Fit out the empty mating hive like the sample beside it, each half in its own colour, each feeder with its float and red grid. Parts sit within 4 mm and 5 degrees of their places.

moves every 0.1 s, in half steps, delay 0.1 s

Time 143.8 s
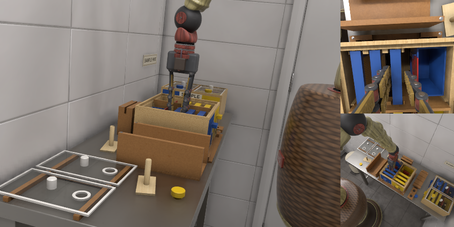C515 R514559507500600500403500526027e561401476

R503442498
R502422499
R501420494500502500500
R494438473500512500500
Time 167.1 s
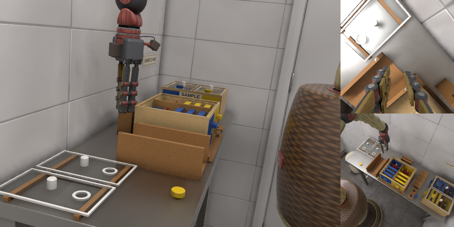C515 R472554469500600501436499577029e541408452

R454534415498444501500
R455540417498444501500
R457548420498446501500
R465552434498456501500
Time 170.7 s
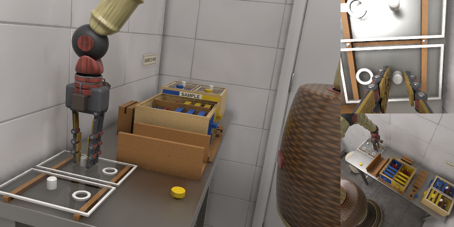C515 R457581443499600500403499526028e525431440

hold
hold
hold
hold
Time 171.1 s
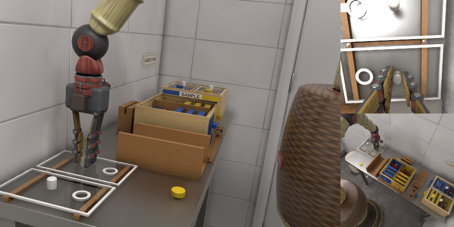C515 R457581443499600500403499526019e525431440

R502480503
R502452503
R501418502
R503396501
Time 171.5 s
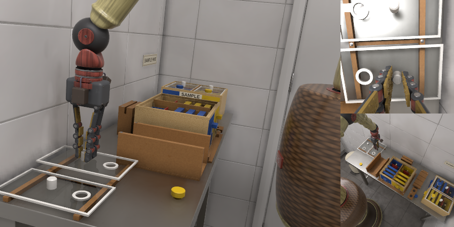C515 R457573443499600500403499526019e528425440

R512394514
R524404535499500498500
R536424560
R549442578
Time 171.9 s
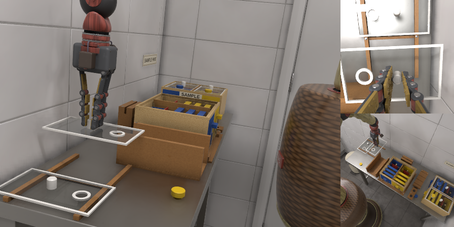C515 R460555447499600500403499526019e535414441

R556462588498500497500
R559474590
R561482592499500498500
R561486592499500498500
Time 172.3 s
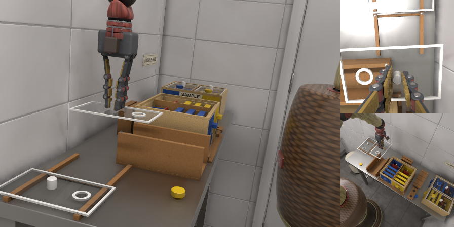C515 R473548467500600498403500526019e545404453

R561488592
R561490592499500498500
R561490592
R561490592499502498500
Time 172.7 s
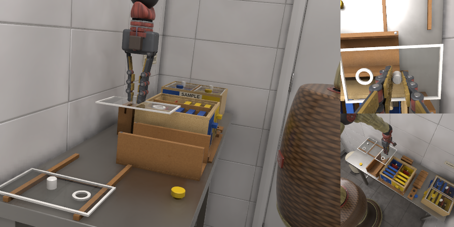C515 R485547487500600497403501526019e552401463

R559490590
R559490590499500498500
R561490589
R561490589501500497500
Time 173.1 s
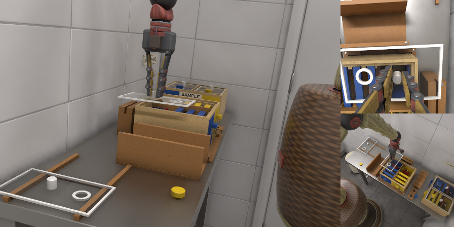C515 R498545506501600495403502526019e559399473

R560492587501500497500
R558492589499500498500
R558494589499500498500
R558498589
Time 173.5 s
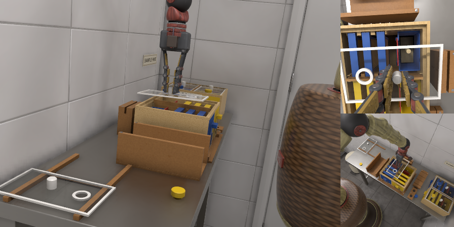C515 R510544525502600494403503526019e565400483

R553506578501500497500
R542512561
R526512538
R512506514
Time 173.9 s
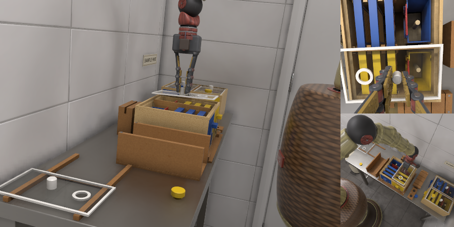C515 R519547539503600493403504526019e568403491

hold
hold
hold
hold
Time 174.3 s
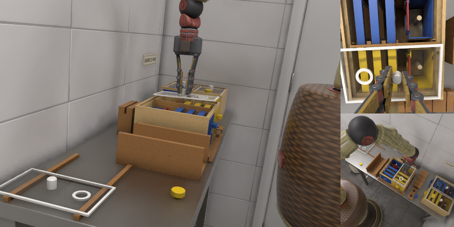C515 R519548539503600494403504526019e568403491

hold
R501496497
hold
hold
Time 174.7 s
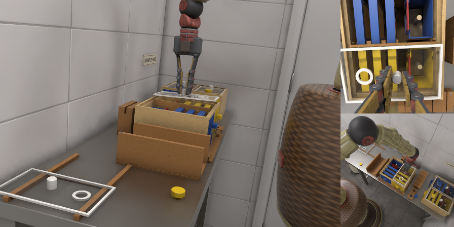C515 R519548539503600494403504526019e568403491

hold
hold
R502504496
R501512497
R498512501
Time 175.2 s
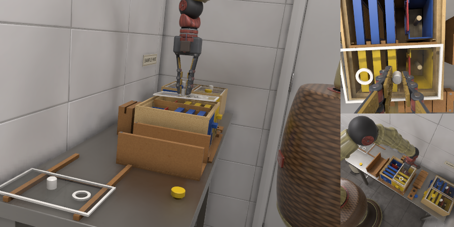C515 R519549539503600494403504526019e567404491

R496506508
R499506506505500504500
R502508499511500505500
R504506495512500506500
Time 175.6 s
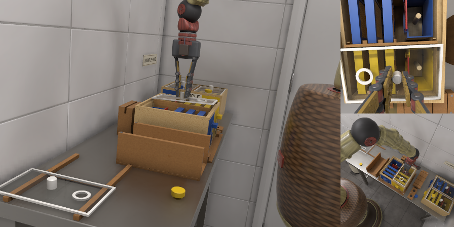C515 R518552540502600496403503526019e567405491

R504506495508500504500
R504502495
R502498496
hold
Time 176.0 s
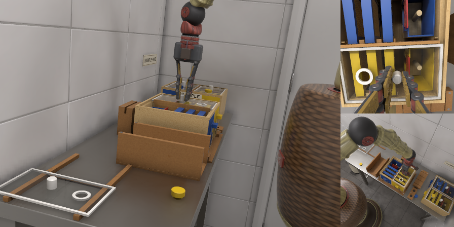C515 R519553539499600500404499526019e567404490

hold
R502498496500500500510
R502498496500500500509
hold
hold
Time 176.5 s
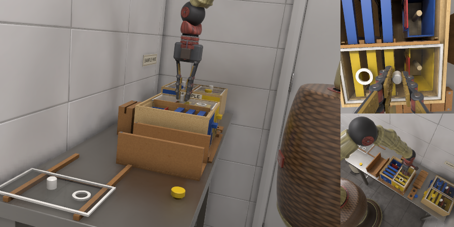C515 R519553539499600500403499526019e567404490

hold
hold
R502480499
R502452496
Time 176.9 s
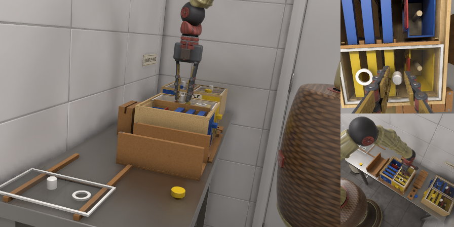C515 R519553539499600500403499526028e568404490

R494432485
R484428462
R470448438
R458480417
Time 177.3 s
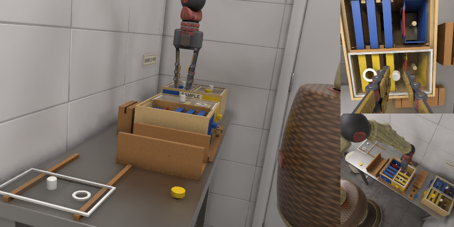C515 R515540532499600501403499526028e570396482

R452508405
R449520404
R452522405
R454522405
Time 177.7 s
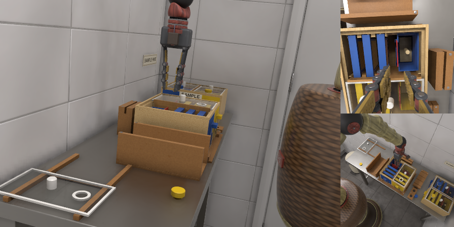C515 R504543513500600501404500526028e564396473

R454522405
R453522404
R452524405
R452522405
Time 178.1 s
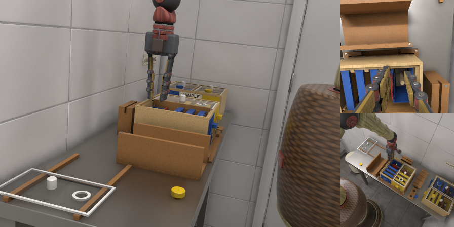C515 R494548493500600501404500526028e556399465

R453522406
R451522407
R451522407
R453524406
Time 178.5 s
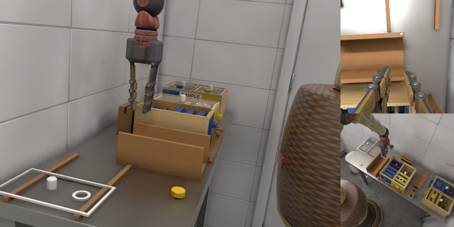C515 R483554474500600501404500526028e548404456

R450522406
R451522407
R449522409
R452522409
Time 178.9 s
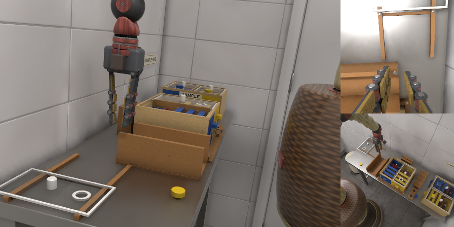C515 R472559454500600501404500526028e540410445

R454522408
R452522409
R452522409
R452522409
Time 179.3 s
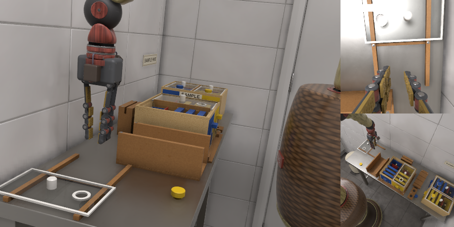C515 R461565434500600501404500526028e533418435

R452522409
R451524410
R456522418
R466522433
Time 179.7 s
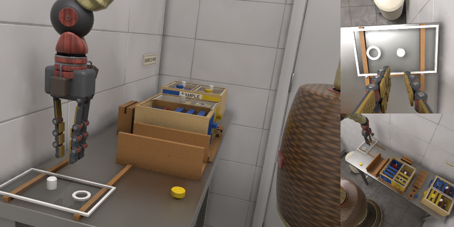C515 R451570415500600501403500526028e527428424

R479512459
R493504483
R500496500
hold
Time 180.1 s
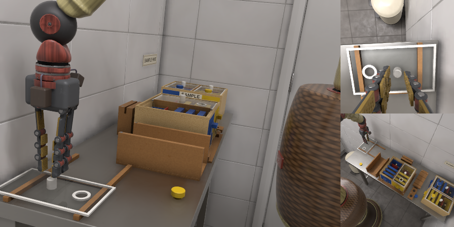C515 R448573409500600501403500526028e525431421

hold
Re482508498
hold
hold
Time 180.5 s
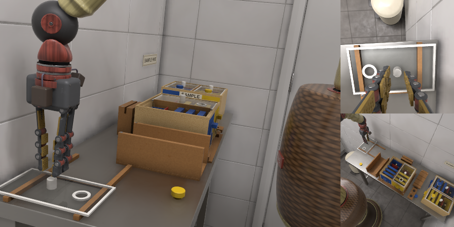C515 R448572409499600500403499526028e525431421

R503510501
R504522502
R506530501
R503526501
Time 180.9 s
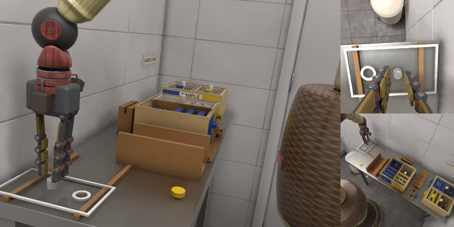C515 R448577409499600500403499526028e523434421

R503522501
R502516503
R502506503
hold
